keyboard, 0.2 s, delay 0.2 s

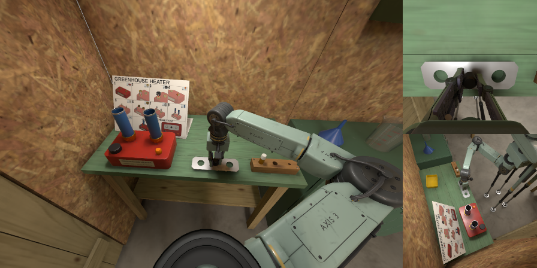R 63 518 388, 0 100 0, 100 0 -8, 25. Base. Head 5 43. Camera 1353, 0 68 74, 100 0 0

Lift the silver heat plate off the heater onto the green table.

> f1 z15
